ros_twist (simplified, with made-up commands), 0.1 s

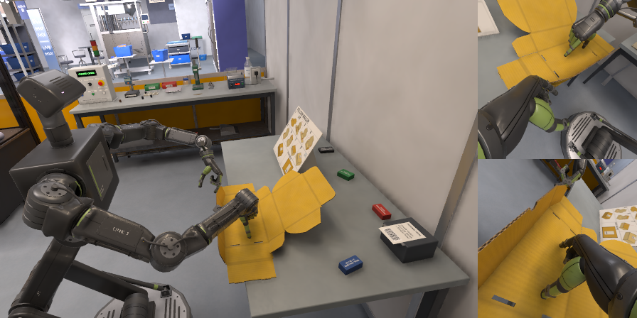R 565 -33 793, 10 -2 -100, 8 100 -1, 72, tips 15 -12 123, 15 106 124, 6 43 74, -10 40 66, -22 39 59. L 436 206 840, -50 -51 -70, -85 44 29, 39, tips 15 -9 125, 15 -84 125, 6 -43 74, -10 -40 66, -22 -39 60. Base. Camera 440 -845 1530, 12 87 -47, 98 -18 -8

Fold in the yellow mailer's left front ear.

right_twist: {linear: {x: 0.000, y: 0.000, z: 0.000}, angular: {x: 0.00, y: 0.00, z: 0.00}}
right_gripper: {position: 0.057}
right_thumb: {thumb_x: 0.000, thumb_y: 0.000, thumb_z: 0.000}
right_index: {index_x: 0.000, index_y: -0.012, index_z: 0.004}
right_middle: {middle_x: 0.000, middle_y: 0.000, middle_z: 0.000}
right_ring: {ring_x: 0.000, ring_y: 0.000, ring_z: 0.000}
right_little: {little_x: 0.000, little_y: 0.000, little_z: 0.000}
left_twist: {linear: {x: 0.135, y: -0.071, z: 0.036}, angular: {x: 0.00, y: 0.00, z: 0.00}}
left_gripper: {position: 0.040}
left_thumb: {thumb_x: 0.000, thumb_y: 0.000, thumb_z: 0.000}
left_index: {index_x: 0.000, index_y: 0.000, index_z: 0.000}
left_middle: {middle_x: 0.000, middle_y: 0.000, middle_z: 0.000}
left_ring: {ring_x: 0.000, ring_y: 0.000, ring_z: 0.000}
left_little: {little_x: 0.000, little_y: 0.000, little_z: 0.000}
cmd_vel: {linear: {x: 0.000, y: 0.000}, angular: {z: 0.00}}
